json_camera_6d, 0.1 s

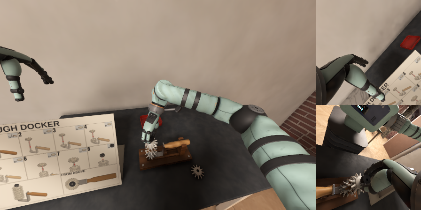R -29 140 444, -3 82 57, -56 46 -69, 21, tips 11 23 104, 20 56 105, 5 56 105. L -331 -47 286, -3 82 58, 14 57 -81, 81, tips 13 10 103, 18 -89 104, 3 -90 105. Base. Camera 532, 3 -82 -58
{"right": {"position": [-0.029, 0.140, 0.444], "rotation": [0.827, 0.342, -0.447, -0.562, 0.463, -0.686], "gripper": 0.021, "thumb": [0.011, 0.023, 0.104], "index": [0.020, 0.056, 0.105], "middle": [0.005, 0.056, 0.105]}, "left": {"position": [-0.331, -0.047, 0.286], "rotation": [0.989, -0.062, 0.132, 0.144, 0.572, -0.807], "gripper": 0.081, "thumb": [0.013, 0.010, 0.103], "index": [0.018, -0.089, 0.104], "middle": [0.003, -0.090, 0.105]}, "base": [0.000, 0.000, 0.000]}

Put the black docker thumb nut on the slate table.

{"right": {"position": [-0.029, 0.137, 0.442], "rotation": [0.828, 0.341, -0.444, -0.560, 0.466, -0.685], "gripper": 0.006, "thumb": [0.013, 0.036, 0.100], "index": [0.019, 0.051, 0.103], "middle": [0.005, 0.050, 0.103]}, "left": {"position": [-0.331, -0.047, 0.286], "rotation": [0.989, -0.062, 0.132, 0.144, 0.572, -0.808], "gripper": 0.081, "thumb": [0.013, 0.010, 0.103], "index": [0.018, -0.089, 0.104], "middle": [0.003, -0.090, 0.105]}, "base": [0.000, 0.000, 0.000]}
